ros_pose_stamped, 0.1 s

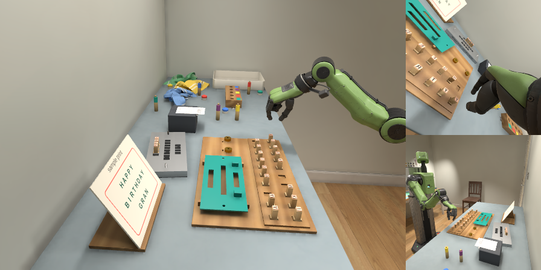R 692 -241 113, 11 -30 -95, 98 20 5, 11, tips 15 28 125, 16 65 126, 6 43 74, -10 40 66. Base. Camera 701 744 482, 23 -88 -42, -96 -26 3
pose: {position: {x: 0.6924, y: -0.2414, z: 0.1129}, orientation: {x: 0.627, y: 0.762, z: -0.084, w: 0.138}}
gripper: {position: 0.0111}
thumb: {thumb_x: 0.0147, thumb_y: 0.0281, thumb_z: 0.1246}
index: {index_x: 0.0155, index_y: 0.0651, index_z: 0.1256}
middle: {middle_x: 0.0063, middle_y: 0.0433, middle_z: 0.0740}
ring: {ring_x: -0.0100, ring_y: 0.0401, ring_z: 0.0656}
base: {forward: 0.0000, left: 0.0000, turn_left: 0.000}

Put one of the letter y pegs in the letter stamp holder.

pose: {position: {x: 0.6944, y: -0.2405, z: 0.1007}, orientation: {x: 0.627, y: 0.762, z: -0.084, w: 0.138}}
gripper: {position: 0.0121}
thumb: {thumb_x: 0.0147, thumb_y: 0.0271, thumb_z: 0.1246}
index: {index_x: 0.0145, index_y: 0.0661, index_z: 0.1256}
middle: {middle_x: 0.0063, middle_y: 0.0434, middle_z: 0.0734}
ring: {ring_x: -0.0105, ring_y: 0.0400, ring_z: 0.0654}
base: {forward: -0.0002, left: 0.0000, turn_left: 0.000}
